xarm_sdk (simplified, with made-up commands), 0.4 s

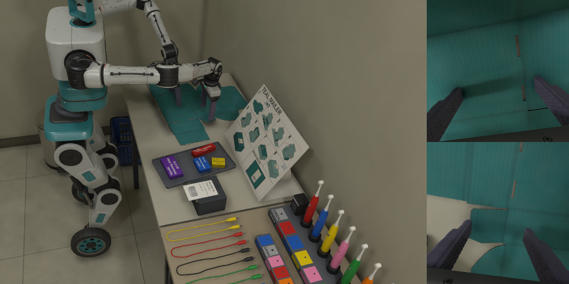R 582 -87 855, -1 7 -100, -16 98 7, 86. L 462 107 816, 14 2 -99, -12 99 0, 119. Base. Camera 138 -1569 1997, 24 72 -65, 97 -24 9
right.set_servo_cartesian([581.5, -87.4, 854.5, 176.0, 0.3, -170.8])
right.set_gripper_position(568)
left.set_servo_cartesian([461.9, 106.9, 816.0, -179.9, 7.9, -172.9])
left.set_gripper_position(793)
base.move(0.0, 0.0, 0.0)

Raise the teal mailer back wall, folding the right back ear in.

right.set_servo_cartesian([588.1, -113.0, 827.3, 172.5, -0.1, -170.9])
right.set_gripper_position(402)
left.set_servo_cartesian([463.3, 109.9, 796.0, -180.0, 7.9, -172.4])
left.set_gripper_position(797)
base.move(0.0, -0.1, 0.0)
